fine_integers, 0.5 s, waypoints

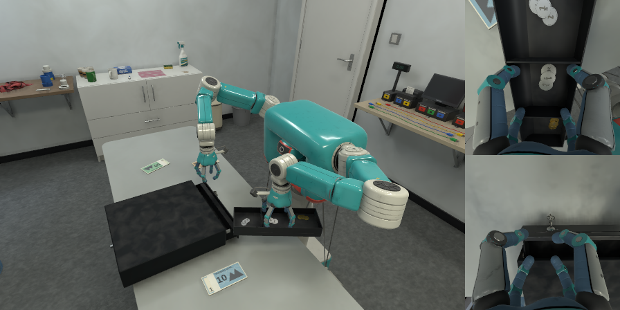R 454 -108 125, 0 1 -100, 67 74 1, 53, tips 0 -37 122, 29 0 122, 0 29 122, -29 0 122. L 329 241 143, 0 1 -100, 33 -94 -1, 97, tips 0 56 124, 53 0 125, 0 -54 125, -55 0 125. Base. Camera 780 798 824, -37 -77 -52, -90 43 2
45364,-10774,12544,11243,29329,157,5303,0,-3750,12223,2890,0,12178,0,2893,12214,-2892,0,12215,32873,24101,14295,-30885,-5290,4,9654,0,5624,12421,5322,0,12467,0,-5370,12461,-5505,0,12464,0,0,0

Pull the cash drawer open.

45412,-10761,12372,11212,29324,181,5639,0,-3451,12227,3479,0,12333,0,3489,12353,-3488,0,12353,32864,24100,14283,-27950,-14267,-13,12610,0,8408,11492,7357,0,11966,0,-7353,11965,-7406,0,11960,3,0,2
